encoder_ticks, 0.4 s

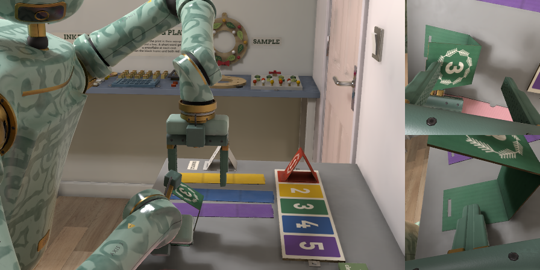R joints 56 45 -59 129 -119 60 -44, 420 -13 709, -3 82 -56, 100 3 -1, 0. L joints 147 11 -116 110 -83 76 153, 476 15 819, 1 1 -100, 100 0 1, 83. Torso joints 100. Base. Camera 583 -962 1200, -10 95 -29, 99 10 0
2690,2555,1380,3517,688,2729,1545,0,3720,2174,731,3295,1099,2917,3785,83,100,0,0,2048

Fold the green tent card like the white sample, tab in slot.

2692,2554,1376,3513,681,2733,1547,0,3682,2153,714,3395,1035,2836,3944,83,99,0,0,2048
